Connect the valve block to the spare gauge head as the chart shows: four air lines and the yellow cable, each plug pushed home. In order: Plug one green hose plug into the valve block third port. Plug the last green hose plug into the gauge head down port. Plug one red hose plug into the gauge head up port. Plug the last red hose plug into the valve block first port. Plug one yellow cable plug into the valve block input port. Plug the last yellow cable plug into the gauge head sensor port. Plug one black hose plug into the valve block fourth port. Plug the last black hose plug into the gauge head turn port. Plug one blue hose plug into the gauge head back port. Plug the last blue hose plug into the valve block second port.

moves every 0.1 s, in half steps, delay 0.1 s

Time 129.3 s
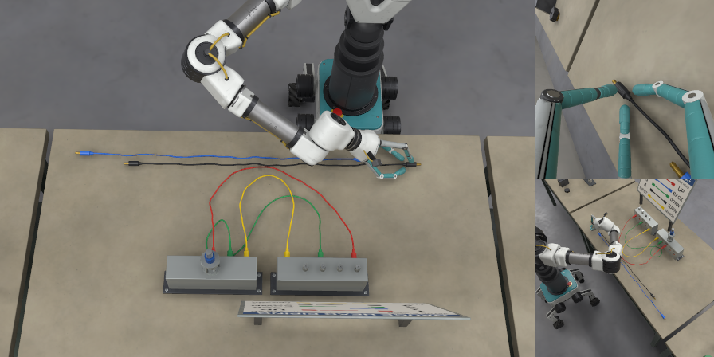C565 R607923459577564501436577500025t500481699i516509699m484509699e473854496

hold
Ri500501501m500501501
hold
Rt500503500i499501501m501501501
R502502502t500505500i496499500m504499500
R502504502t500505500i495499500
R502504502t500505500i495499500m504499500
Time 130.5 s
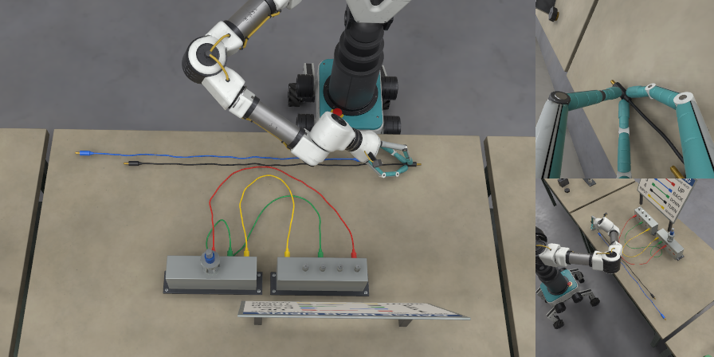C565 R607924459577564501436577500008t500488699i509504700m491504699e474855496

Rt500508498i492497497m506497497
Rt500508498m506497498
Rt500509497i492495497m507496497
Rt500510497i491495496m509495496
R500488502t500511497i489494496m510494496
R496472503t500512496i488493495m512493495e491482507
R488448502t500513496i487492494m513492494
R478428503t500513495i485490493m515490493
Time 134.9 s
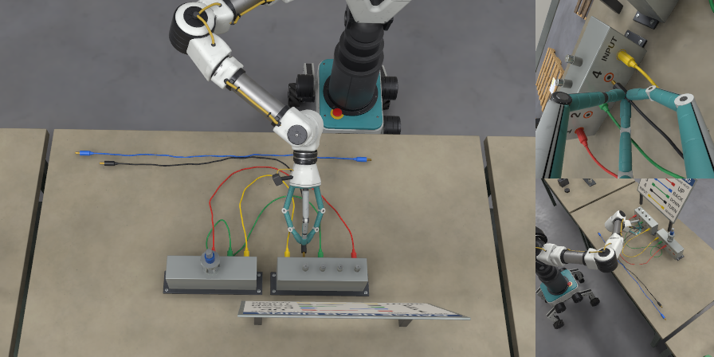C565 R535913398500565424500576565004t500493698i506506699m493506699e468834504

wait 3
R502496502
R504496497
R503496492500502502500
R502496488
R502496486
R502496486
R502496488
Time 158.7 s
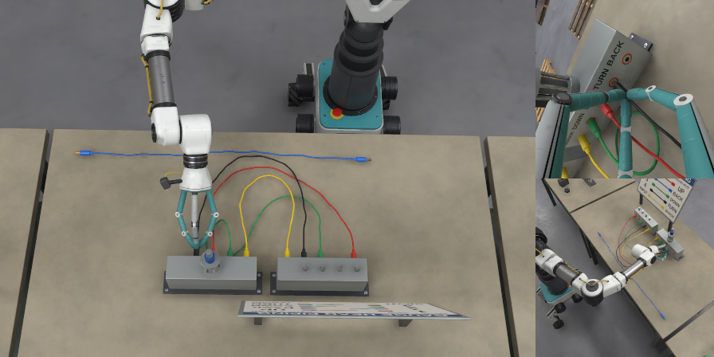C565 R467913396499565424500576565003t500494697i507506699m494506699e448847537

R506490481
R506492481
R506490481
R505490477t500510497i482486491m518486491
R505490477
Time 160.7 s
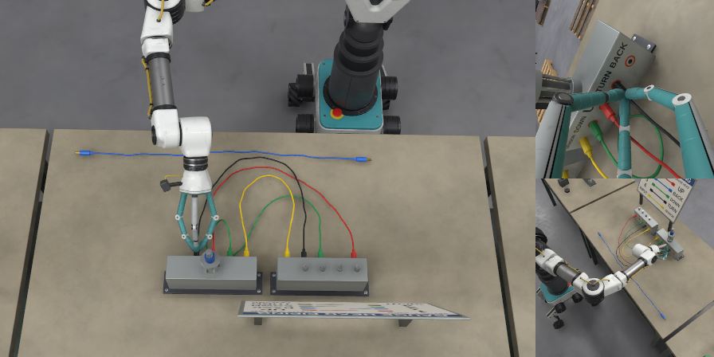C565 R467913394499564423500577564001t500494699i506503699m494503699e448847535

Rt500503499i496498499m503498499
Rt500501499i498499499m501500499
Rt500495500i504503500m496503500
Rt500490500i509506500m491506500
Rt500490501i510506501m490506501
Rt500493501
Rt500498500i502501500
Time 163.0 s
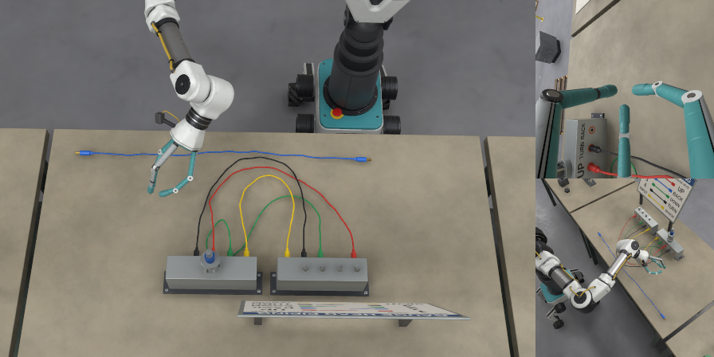C565 R440899430445564447546577545024t500482699i516509699m484509700e445846551

R426500599500578502500
R429502600500580502500
R428508598502580502500
R428516596502578502500
R423534591502570502500
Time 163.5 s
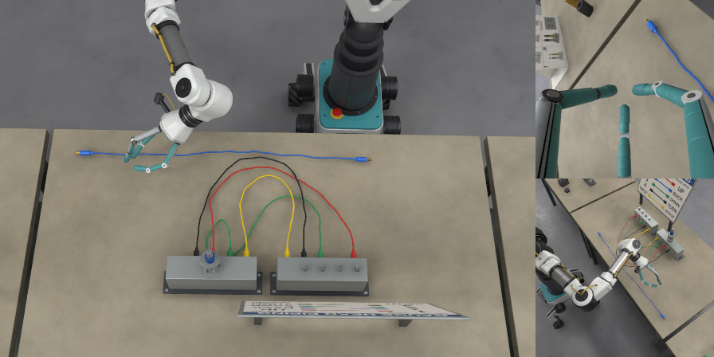C565 R424900450426564480562577517024t500482699i516509699m484509700e445845549

R419552585500558502500
R426564568500540502500
R440564548
R461548527
R480528515500504500500
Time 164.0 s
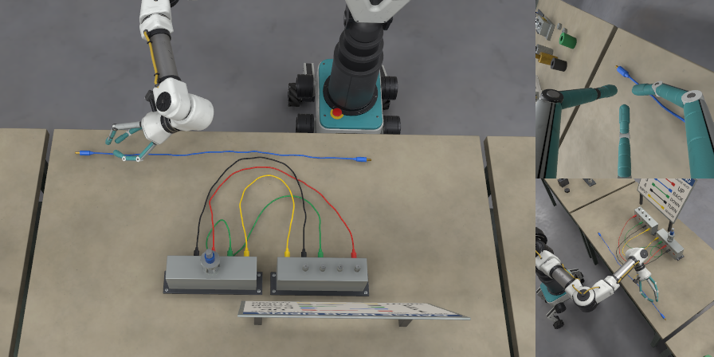C565 R410910465423564504564577497024t500482699i516509699m484509700e445847548

hold
hold
hold
hold
R488504502500498500500
R470512502500496500500
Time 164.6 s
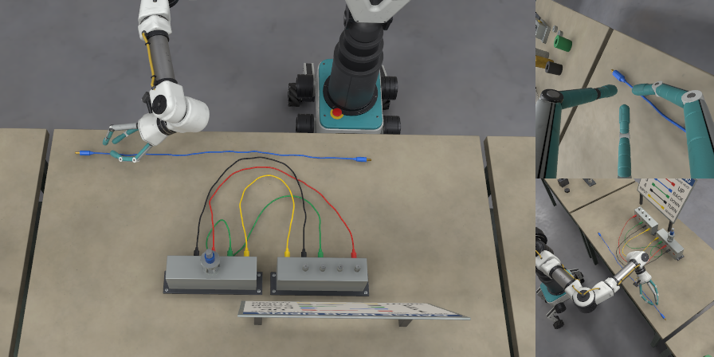C565 R408913466423564505564577496024t500482699i516509699m484509700e445848549

R450524505500494500500
R436534506500492500500
R430540507500492500500
R432542507
R444538505
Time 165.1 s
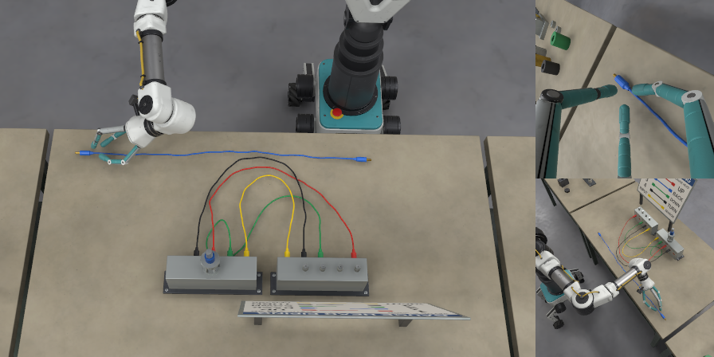C565 R398919466423564502564577499024t500482699i516509699m484509700e444849552

R460530503
R478518503
R490508501498498500500
Rm500501500
hold
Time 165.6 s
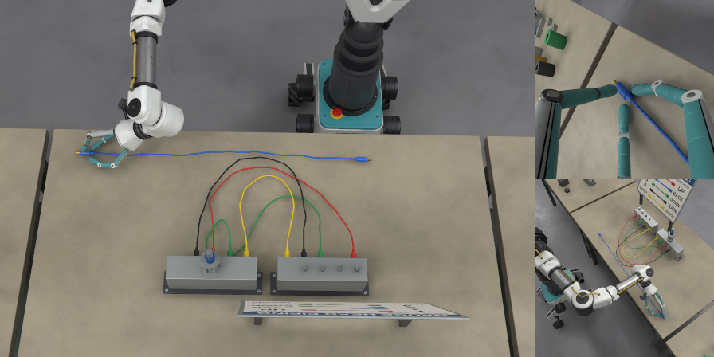C565 R392923466423564501564577500023t500482699i516508699m484508699e444850552

Ri500502501m499503501
Ri500503501
Rt500502500i498501501m501501501
Rt500504500i496500500m504499500
R503502504t500504500i495499500m504499500
R503502504t500504500i495499500m504499500
R503502504t500504500i496499500m504499500
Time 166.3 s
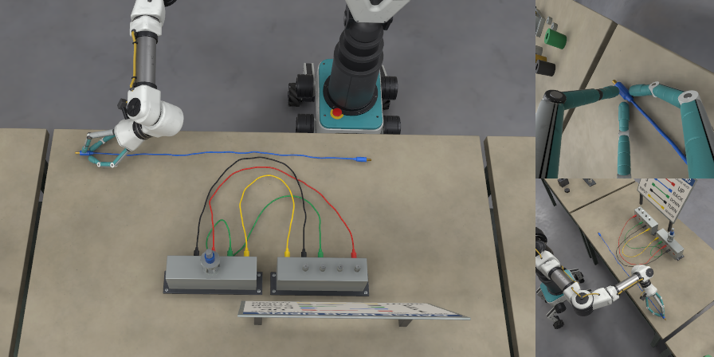C565 R391924466423564500564577500015t500485699i513506699m488506699e444850553

Rt500504501i496499501
Rt500504500m503500500
Rt500505498i493498498m506498498
Rt500506497i492497496m507496497
Rt500508497i490496496m509495497
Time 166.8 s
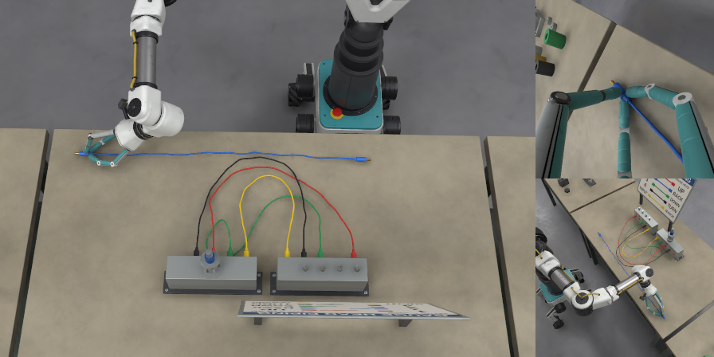C565 R392924467423564500564577500007t500489700i509503700m492504699e444850553

R502500502
Rt500510497i491495497m510495497
R502498502i489494496m511494496
R502486502t500512496i488493495m512493495
R506470503t500512496i487492494m514493494
R516446502t500513495i485491493m515492493
R527426503t500513495i484490492m516490492
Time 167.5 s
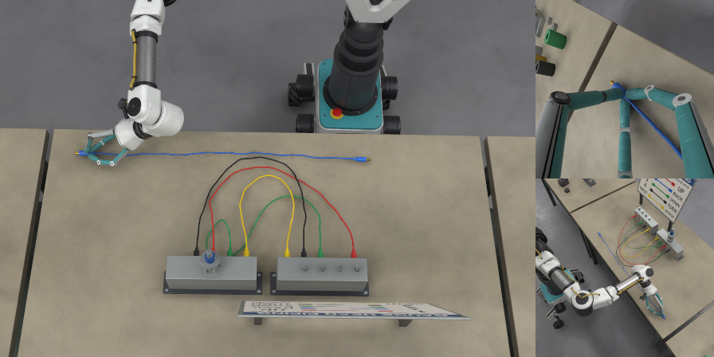C565 R392923467423564500564577500004t500491699i506504699m493504699e444850553

R534420501t500514495i482489492m518489492
R536426501t500515495i481489491m519489491
R529448502i480488491m520488491
hold
hold
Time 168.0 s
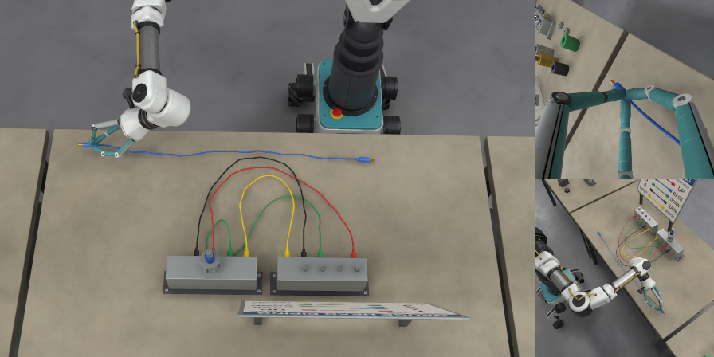C565 R397910467423564500564577500003t500493698i506505700m493505699e444849555

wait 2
R504496501t500513495i482488490m518488491
Rt500512496i483489491m517489492
R513492492500498502500
R531486474500492500500
R552480453500476500500
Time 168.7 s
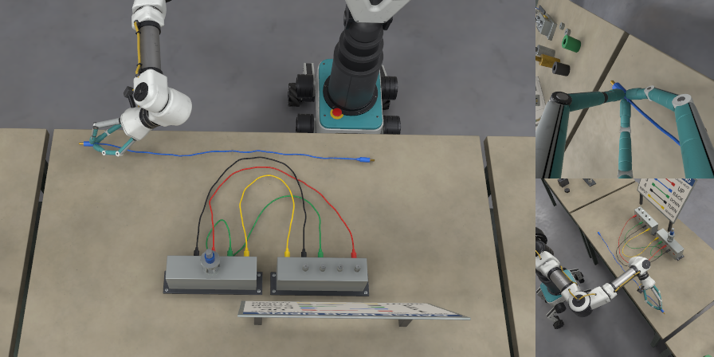C565 R398910466423564500564577500003t500493698i506505700m493505699e444849555

R572476438502456500500
R584478430502440500500
R590480430500428500500
R591484429500424500500
R591488429500420498500
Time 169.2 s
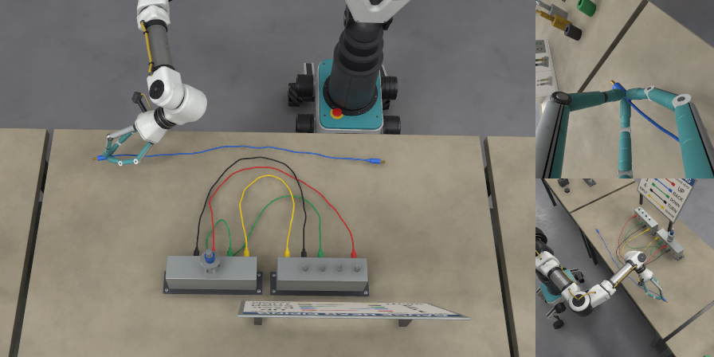C565 R410906454426564481562577517003t500493698i506505700m493505699e444849555

R591490429500420498500
R593494429500418498500
R591494429500420500500
R591496429500418500500
R589496428500420498500
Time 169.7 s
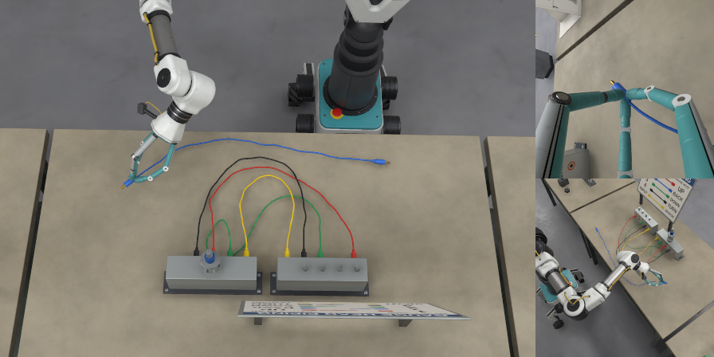C565 R428905438445565447546576546003t500493698i506505700m493505699e443850562

R587498424500418498500
R584502418500418498500
R581508409500418498500
R571516398498430498500
R561524385496448499500
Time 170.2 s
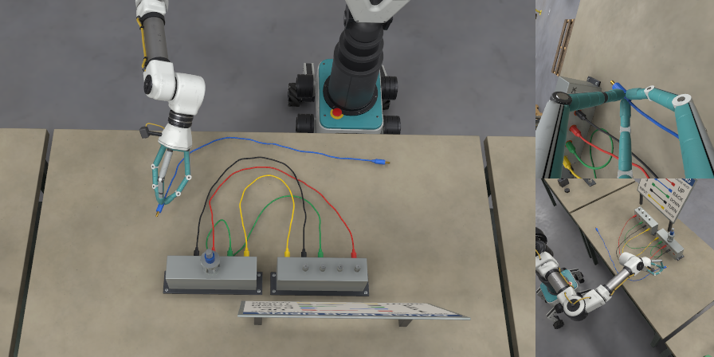C565 R447907422480567428516575565003t500493698i506505700m493505699e443850561

R548530389496468499500
R532532407e517480401
R520524435
R509512464
hold
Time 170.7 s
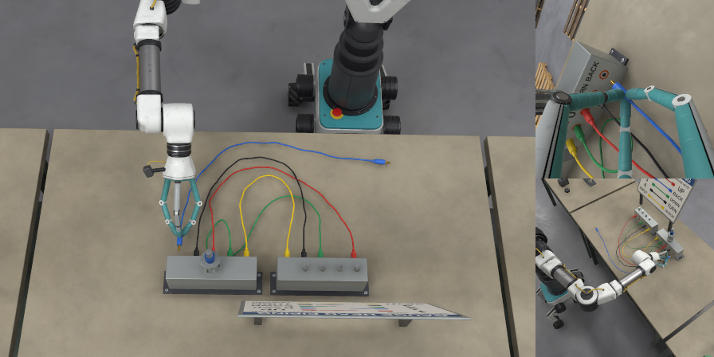C565 R457913402498566425502575566003t500493698i506505700m493505699e446849545

hold
hold
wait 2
R502496500
R504496497
R503496496
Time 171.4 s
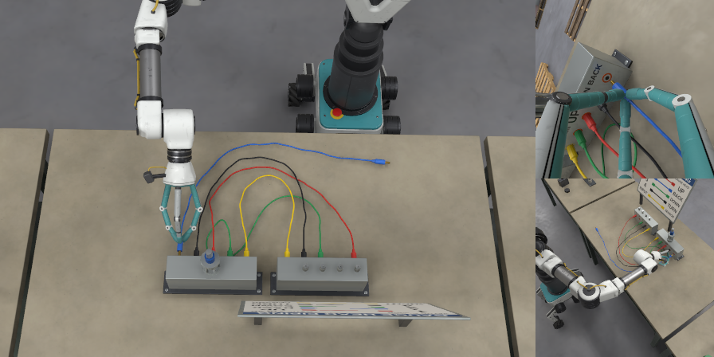C565 R457913400498566424501576566003t500493698i506505700m493505699e446847542

R505496493
R505494491
R505494491
R505496491
R505496489
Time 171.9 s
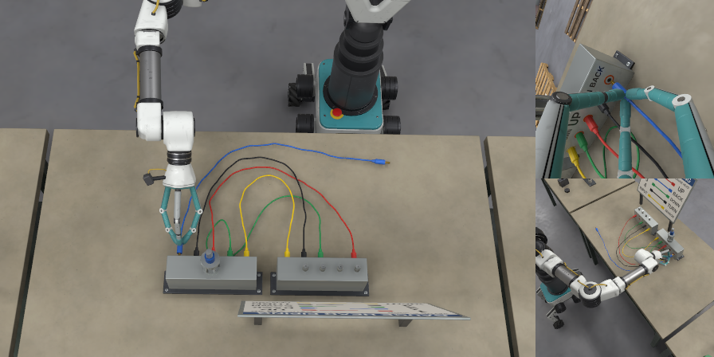C565 R457913398498566424501576566003t500493698i506505700m493505699e447847540

R505496489
R504494487
R504494487
R504492485
R504492483t500510496i484489492m516489492
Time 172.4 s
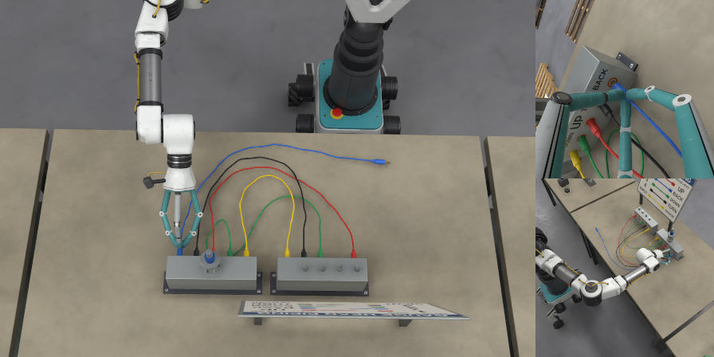C565 R457913396498566425501575566003t500494698i506506700m493506699e447847538

R506490481t500509497
R506492481
R506490481
R505490479t500508497
R507488477
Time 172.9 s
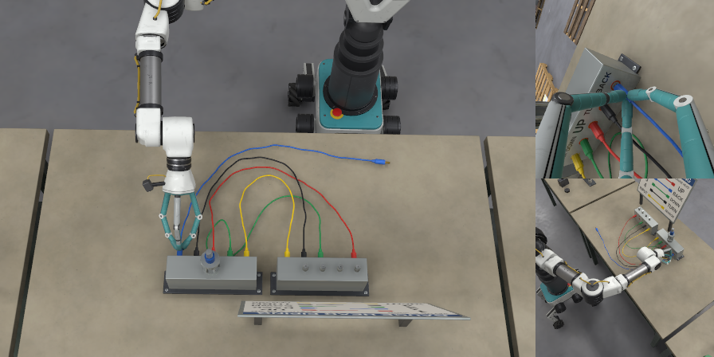C565 R457913394498566425502575566004t500496697i506508700m493508699e448847536

R507488477
R507490477t500508497i482484491m518484491
R506494487t500509497i480483490m519483491
R505494493m520483490
R506496497
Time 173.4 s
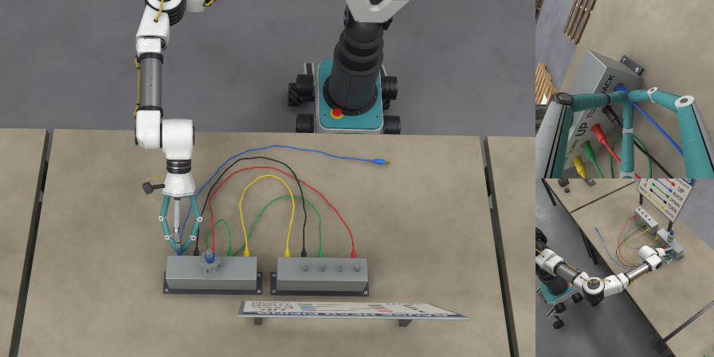C565 R457912393498567426502575567004t500498696i506509700m493510699e449846534

R504498501i481483490m519483490
R505500505t500508497m519483491
R505502507
R504502512t500508497i482485491m518485491
R504502512
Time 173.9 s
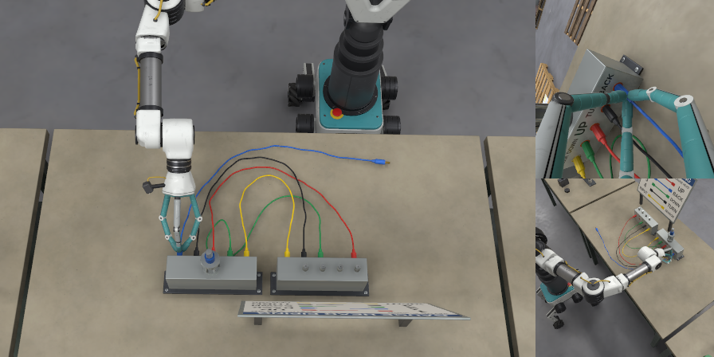C565 R457912393498566425502575566003t500496697i506508700m494508700e448847535

hold
hold
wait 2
Rt500505498i489492494m511492494
Rt500494501i502499498m499499498
Rt500488502i509504500m491504500
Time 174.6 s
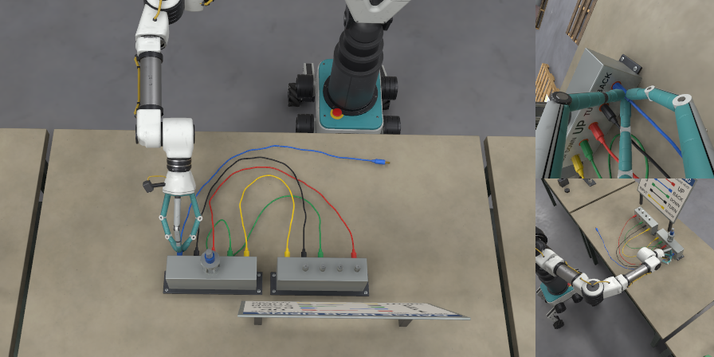C565 R457913394498565424501576565003t500493697i506505699m493505699e448847536

Rt500488502i511506500m490505500
Rm491505501
Rt500498500i503501500m497502500
Rt500501500
Ri499500500m501499500
hold
R505492505
R506478515
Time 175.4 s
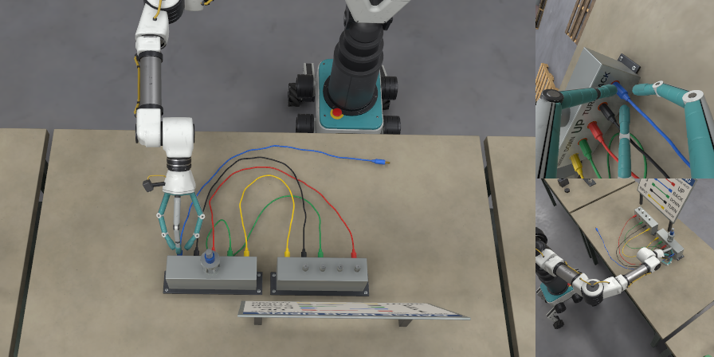C565 R457913394498566424501576566025t500481699i516510699m483509699e448847537

R510460531500498500500
R527438553500494500500
R550426574500486500500
R584430586500472500500
R615446590500456498500
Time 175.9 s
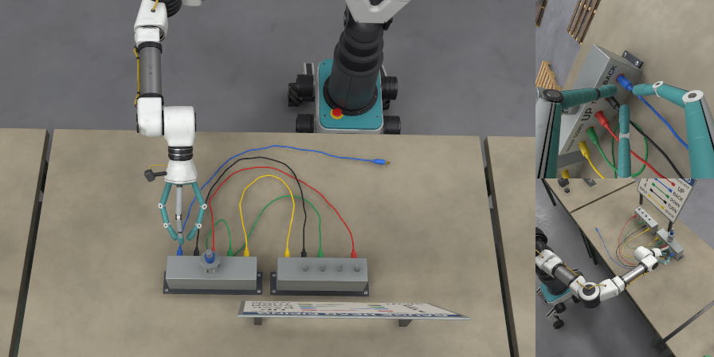C565 R459906400500565424500576565025t500481699i516510699m484509699e446847543

R639464587500442498500
R650478583500434498500
R656484580498432498500
R658488580498430498500
R658490582498430498500
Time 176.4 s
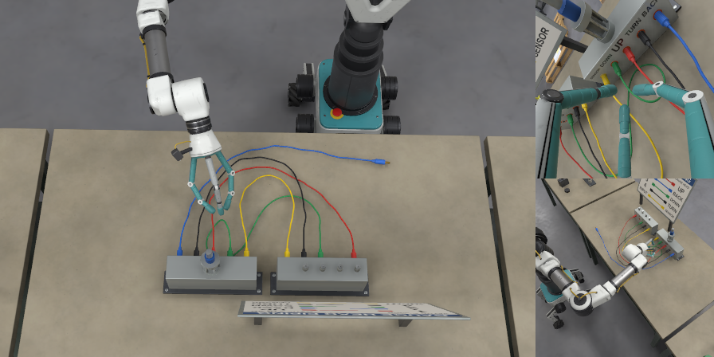C565 R485899416525565429479576562025t500481699i516510699m484509699e444849554

R656494584500428498500
R655496586500430498500
R653496589499430496500
R653498591499430496500e502494471
R652498593499428496500
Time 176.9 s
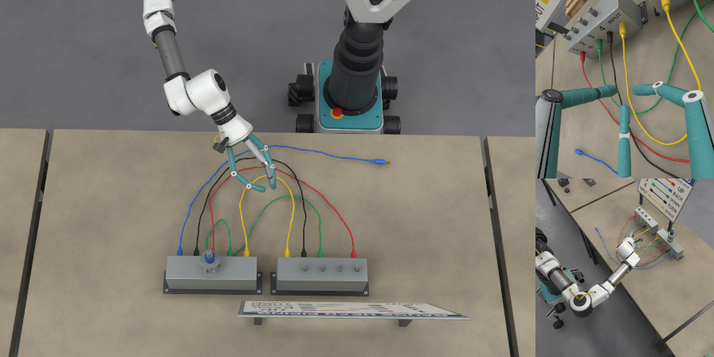C565 R516899433554565446454576546025t500481699i516510699m484509699e444850555

R650502595500428498500
R648504597500430498500
R648514595500434498500
R647524591500440498500e518496425
R640542580500454498500e522498422
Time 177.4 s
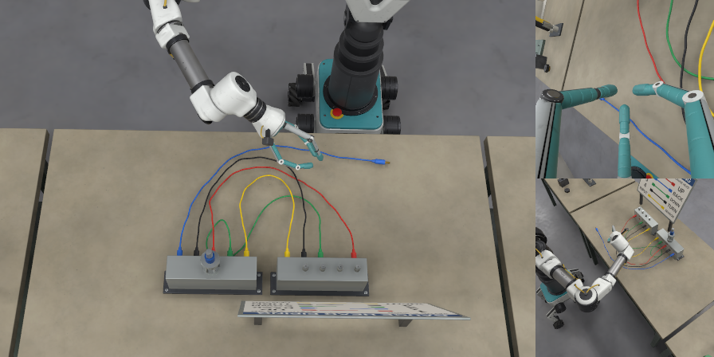C565 R545900452573564475440577521025t500481699i516510699m484509699e445849546

R626556566500468500500
R597562544
R568558527
R540540515
hold
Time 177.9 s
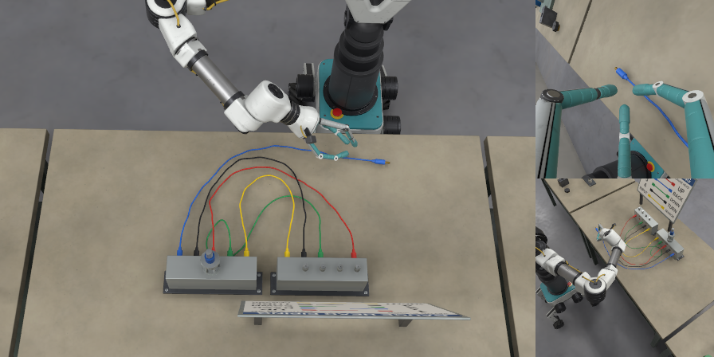C565 R567909464576564491437577508025t500481699i516510699m484509699e449849532

hold
hold
hold
R518506498
R533514494
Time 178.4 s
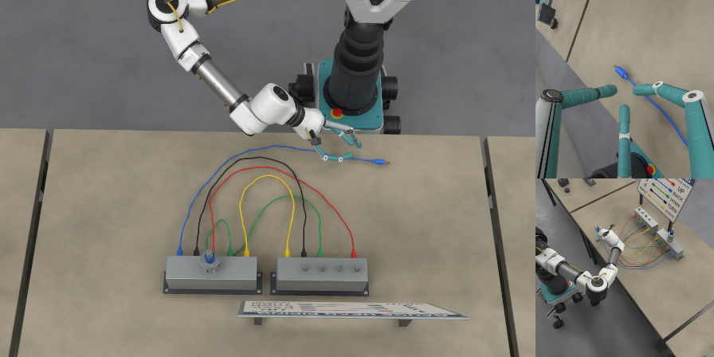C565 R570912465577564492437577508025t500481699i516510699m484509699e450850531

R553528491
R567536487
R573544488498502498500
R571544489
R557540492
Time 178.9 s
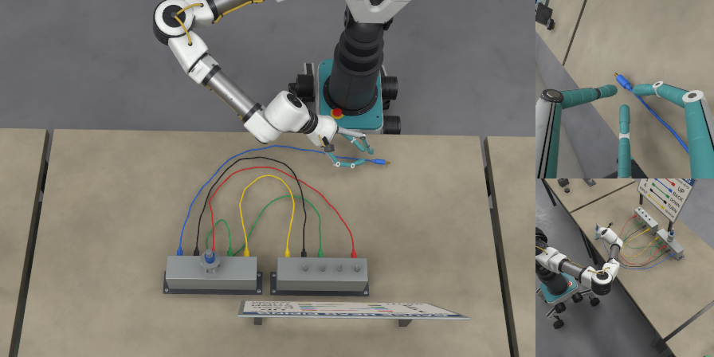C565 R580918462577563491437577508025t500481699i516510699m484509699e454851522

R542532494498500500500
R526520497
R514510500
hold
Ri501501501m500502501
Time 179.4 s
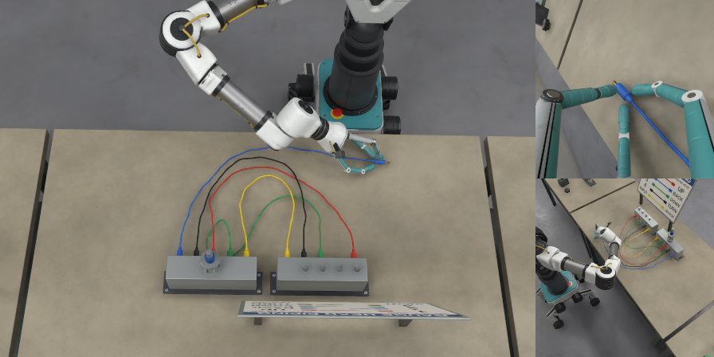C565 R586923461577563491437577507023t500481699i516508699m484508699e458854514

Ri501502501
hold
Rt500502500i499501501m502501501
R502502502t500505500i497500501m504499501
R500502502i496499501m505499500
R500504502t500505500i496499500m505499500e497498504
Rt500505500i495499500m505499500e499500504
R501502504t500505500i495499500
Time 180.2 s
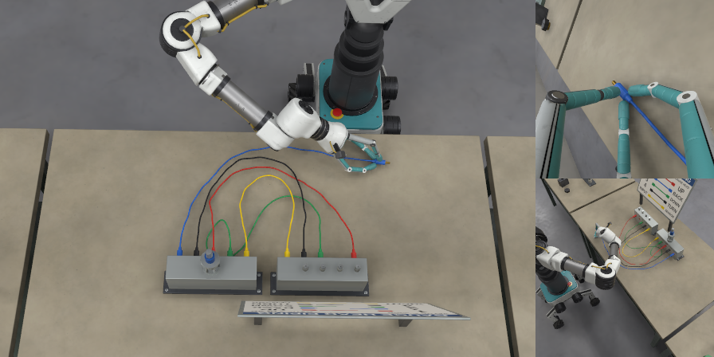C565 R586924461577563491437578507013t500487699i512505699m489505699e458854514

Rt500504498i494499498m505498498
Rt500506497i492497496m509496496
Rt500508497i491496497m509495497
Ri492496498
Rt500509498i491495497m509495497
Rt500510497i489494496m510494496
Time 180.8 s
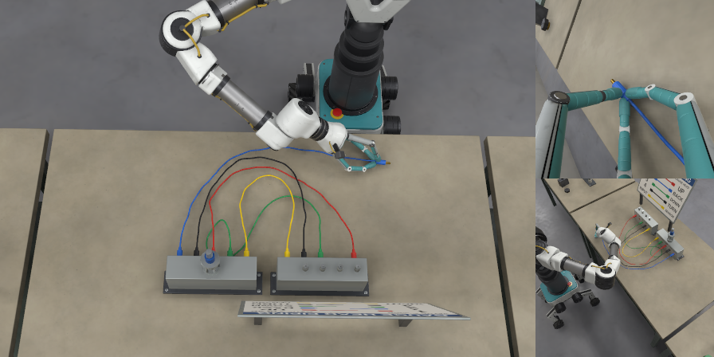C565 R586924461577563491437578507004t500490699i507504699m494503699e458853514

R502498502t500511497i488494495m512494495
R500488502t500512496i486493494m513493494
R496472503t500513495i485492493m515492493
R488448504t500513495i484491493m516491493
R478426505t500514495i482490492m517489492
R473422506t500514495i481489491m519488491
R469428506
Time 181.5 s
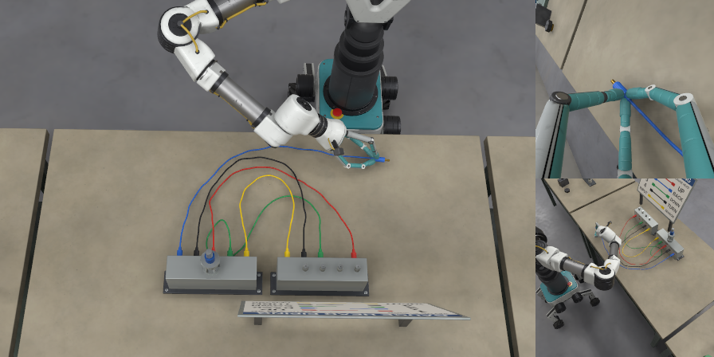C565 R585920461577563491437577507004t500492698i507505699m494504699e457851517

R477450507
hold
hold
R500494502
hold
